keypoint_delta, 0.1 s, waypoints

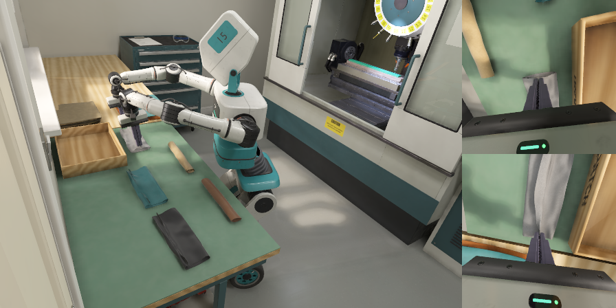R -516 794 1577, 12 99 6, -86 13 -50, 3. L -396 796 1377, 10 99 11, -86 14 -49, 3. Base. Camera 837, 4 51 86, 100 -8 0

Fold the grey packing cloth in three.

R498505498494500498502498502 L497504498504500502496501498 B500500500
